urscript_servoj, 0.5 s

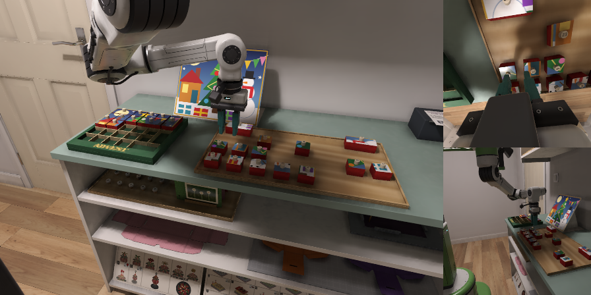R joints -58 63 101 128 -62 -99 -72, 611 -62 87, 0 1 -100, 2 -100 -1, 30. Torso joints 454. Base. Camera -86 -238 467, 82 23 -52, 27 -96 0
servoj([-1.0081, 1.0970, 1.7649, 2.2404, -1.0809, -1.7279, -1.2581])
rq_move(175)
set_torso([0.454])
set_base([0.000, 0.000, 0.0000])

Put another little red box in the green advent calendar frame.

servoj([-0.6985, 1.0598, 1.7341, 2.1470, -1.0563, -1.7206, -1.4727])
set_base([0.000, 0.000, -0.0004])
